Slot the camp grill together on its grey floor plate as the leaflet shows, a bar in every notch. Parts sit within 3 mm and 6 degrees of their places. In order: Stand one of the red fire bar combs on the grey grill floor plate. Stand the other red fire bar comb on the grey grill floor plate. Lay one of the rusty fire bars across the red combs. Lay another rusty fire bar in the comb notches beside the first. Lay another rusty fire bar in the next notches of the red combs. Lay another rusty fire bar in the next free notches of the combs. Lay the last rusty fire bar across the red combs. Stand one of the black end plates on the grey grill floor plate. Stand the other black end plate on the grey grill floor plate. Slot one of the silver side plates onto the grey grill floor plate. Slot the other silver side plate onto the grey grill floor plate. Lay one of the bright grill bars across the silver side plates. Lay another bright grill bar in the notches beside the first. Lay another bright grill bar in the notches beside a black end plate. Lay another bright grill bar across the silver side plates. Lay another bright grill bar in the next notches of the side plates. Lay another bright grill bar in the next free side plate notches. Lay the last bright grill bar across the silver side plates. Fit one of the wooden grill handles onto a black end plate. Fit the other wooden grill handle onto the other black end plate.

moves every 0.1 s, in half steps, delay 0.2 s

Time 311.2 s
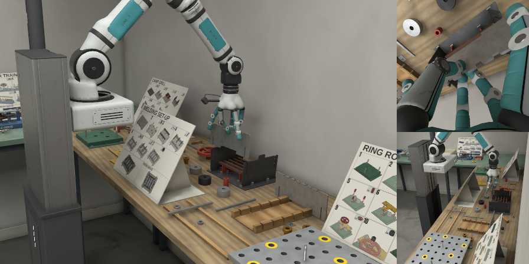C516 R531618659500600499583500556000t500494645i589471645m505507647r494507647l403468642e465482630

R502494498502500500500
R505494493504500501500
R507496491506502503500
R507498489507502505500
R509498489507502505500
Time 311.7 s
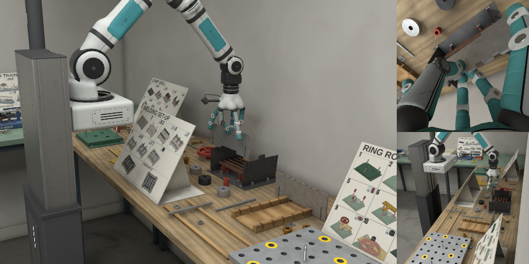C516 R531618658499600501583500556000t500494645i589471645m505507647r494507647l403468642e466483629

R507498491504502503500
R505500493t499530474m480470469r517477479
R499504496
R498506498
R498506498
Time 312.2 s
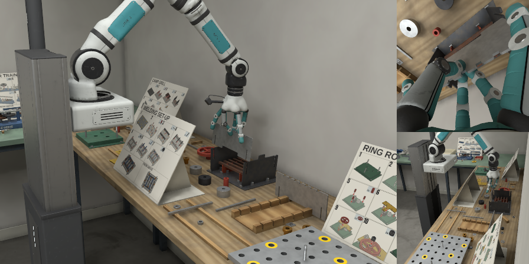C516 R533620657496600505584500555000t500494645i589471645m505507647r494507647l403468642e469484627

R498506498
R498506496
R496506497
R496504497
R496504497
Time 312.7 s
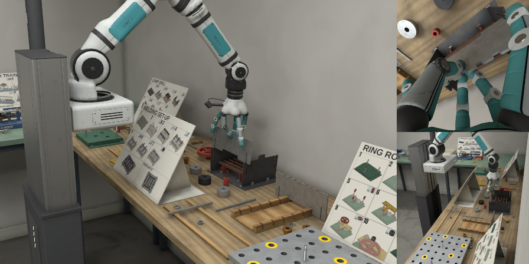C516 R533623656496600505584500555000t500494645i589471645m505507647r494507647l403468642e470486628

R496506497
R495506495
R495506495t499530474m480470468r517478480
R498506496
R498506498
